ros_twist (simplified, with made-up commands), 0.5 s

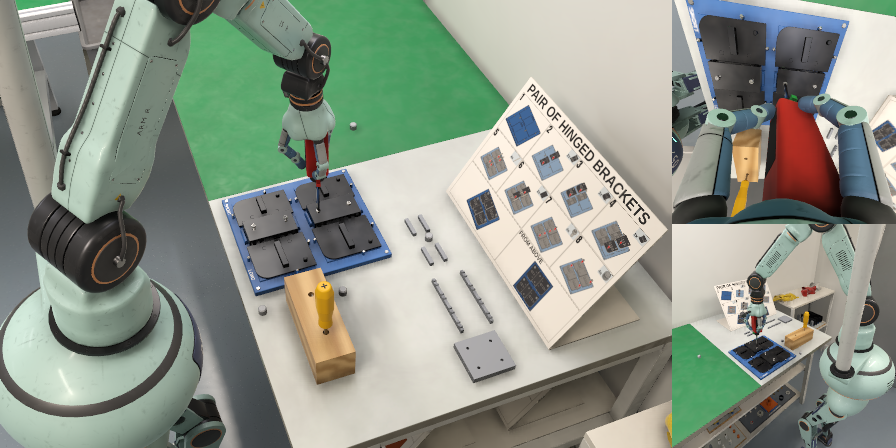R 391 224 966, 4 -1 -100, 91 -41 4, 34, tips 0 -19 144, 27 11 145, -25 10 145. Base. Camera 72 -754 1927, 24 63 -74, 93 -36 -1

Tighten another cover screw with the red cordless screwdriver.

twist: {linear: {x: 0.000, y: 0.001, z: -0.002}, angular: {x: 0.00, y: 0.00, z: 0.00}}
gripper: {position: 0.019}
thumb: {thumb_x: 0.000, thumb_y: 0.000, thumb_z: 0.000}
index: {index_x: 0.000, index_y: 0.000, index_z: 0.000}
middle: {middle_x: 0.000, middle_y: 0.000, middle_z: 0.000}
cmd_vel: {linear: {x: 0.000, y: 0.000}, angular: {z: 0.000}}
